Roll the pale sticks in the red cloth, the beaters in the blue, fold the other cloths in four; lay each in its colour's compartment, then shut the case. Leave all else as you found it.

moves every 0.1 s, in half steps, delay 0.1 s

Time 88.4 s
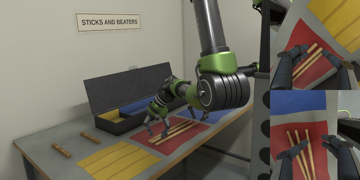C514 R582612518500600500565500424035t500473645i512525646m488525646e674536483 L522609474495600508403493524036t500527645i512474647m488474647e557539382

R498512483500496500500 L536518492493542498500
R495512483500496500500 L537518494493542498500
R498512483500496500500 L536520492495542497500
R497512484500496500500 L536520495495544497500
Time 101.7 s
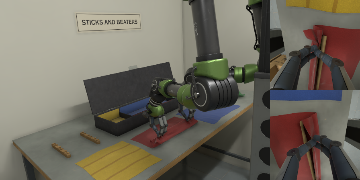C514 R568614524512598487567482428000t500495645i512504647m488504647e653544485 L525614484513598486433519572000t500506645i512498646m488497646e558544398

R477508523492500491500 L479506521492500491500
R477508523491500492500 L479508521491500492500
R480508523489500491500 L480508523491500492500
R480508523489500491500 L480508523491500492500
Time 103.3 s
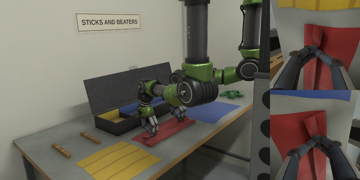C514 R560617532524594475564466432000t500495645i512504647m488504647e633547493 L518617492523594474436535569000t500506645i512498646m488497646e552547417

R501498499
Rt500522486i500482490m500482490 Lt500477486i500515491m500516491
Rt500503495i500500496m500500496 Lt500496495i500498497m500499497
Rt500482500i500518500m500518500 Lt500517500i500485500m500481500
Rt500477501i500518500m500518500 Lt500520501i500479501m500483500
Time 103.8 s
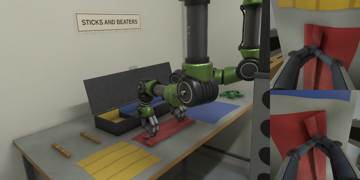C514 R560617532524594476564466431000t500493643i512507645m488507645e633547493 L518617492523594474436535569000t500508643i512495644m488493645e552547417

Rt500475502i500523501m500523501 Lt500524502i500475502m500477501
Rt500487501i500513501m500513501 Lt500513501i500484501m500487501
Rt500496500 Lt500506500i500492500
Ri500502500 Lt500501500i500498500
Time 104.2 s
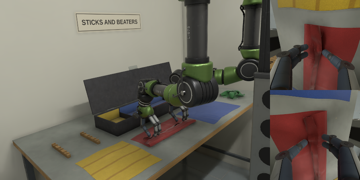C514 R560617532524594475564466431040t500470645i512528647m488528647e633547493 L518617492523594474436535568040t500529645i512472646m488473646e552547417

hold
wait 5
R501496499501500501500 L501496499
R501492499503500503500 L501492499504500502500
R501484499505500506500 L500484500507500505500
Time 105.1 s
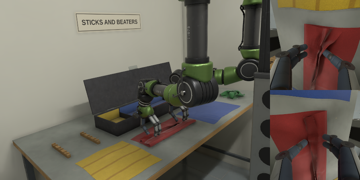C514 R560617532524594476564466431040t500471645i512528646m488528647e634547493 L518617492523594474436535568041t500530645i512472646m488472647e552547417

R500478500508500509500 L500476500509500508500
R499470501512500511500 L497470503512500511500
R497466505513500512500 L496466504513500512500
R494464508513500512500 L491464505513500512500
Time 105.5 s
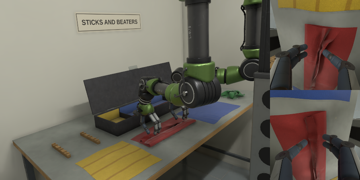C514 R560614533519596479566472430040t500471645i512528646m488528647e637547491 L517614493520596479435529570041t500530645i512472646m488472647e553547414

R492462512513500512500 L490462509513500512500
R491464511512500511500 L490466509512500511500
R494470511511500509500 L491472508509500510500
R495480507 L494480505
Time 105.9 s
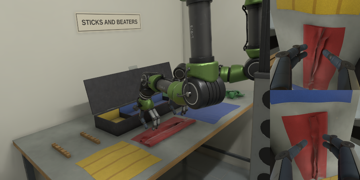C514 R558607535512599488567483428040t500471645i512528646m488528647e640546489 L515607495512598487433517572041t500530645i512472646m488472647e555546410

R497490503504500504500
R500496500 L500494500501500501500
hold
hold
